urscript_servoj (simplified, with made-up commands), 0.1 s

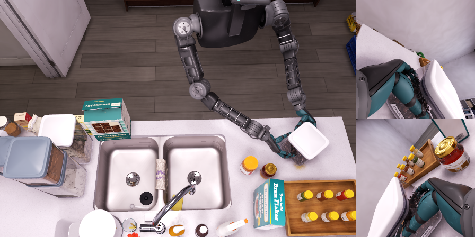R joints 46 -4 -61 51 58 -14 82, 645 220 89, 4 99 -14, 92 -9 -38, 96, tips 15 -12 123, 21 106 124, 4 108 125, -13 107 122. L joints -6 30 -9 106 -16 -32 146, 601 322 91, 85 -49 -16, -43 -85 30, 96, tips 13 16 121, 21 -106 124, 4 -107 125, -13 -107 122. Torso joints 461. Base. Camera 1028 -450 1515, -41 7 -91, 19 98 -1
right: servoj([0.8098, -0.0622, -1.0614, 0.8930, 1.0160, -0.2404, 1.4347])
right: rq_move(0)
right: set_thumb([0.015, -0.012, 0.123])
right: set_index([0.021, 0.106, 0.124])
right: set_middle([0.004, 0.108, 0.125])
right: set_ring([-0.013, 0.107, 0.122])
left: servoj([-0.0991, 0.5322, -0.1561, 1.8570, -0.2781, -0.5516, 2.5542])
left: rq_move(0)
left: set_thumb([0.013, 0.016, 0.121])
left: set_index([0.021, -0.106, 0.124])
left: set_middle([0.004, -0.107, 0.125])
left: set_ring([-0.013, -0.107, 0.122])
set_torso([0.461])
set_base([0.000, 0.000, 0.0000])

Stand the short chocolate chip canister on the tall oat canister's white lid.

right: servoj([0.8159, -0.0754, -1.0913, 0.8892, 0.9736, -0.2288, 1.4958])
right: set_middle([0.004, 0.106, 0.125])
left: servoj([-0.0809, 0.5102, -0.1717, 1.8472, -0.2913, -0.5491, 2.5506])
left: rq_move(6)
left: set_thumb([0.016, 0.008, 0.124])
left: set_middle([0.004, -0.106, 0.125])
set_base([0.000, 0.000, 0.0001])
